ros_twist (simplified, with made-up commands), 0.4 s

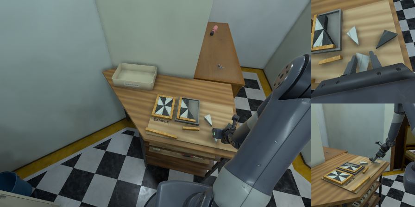R 462 -108 62, 60 6 -80, 10 -100 0, 39. Base. Camera 18 166 750, 65 11 -76, 16 -99 0

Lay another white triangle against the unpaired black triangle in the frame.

twist: {linear: {x: 0.118, y: 0.106, z: 0.073}, angular: {x: 0.00, y: -0.02, z: 0.34}}
gripper: {position: 0.028}
cmd_vel: {linear: {x: 0.000, y: 0.000}, angular: {z: 0.000}}
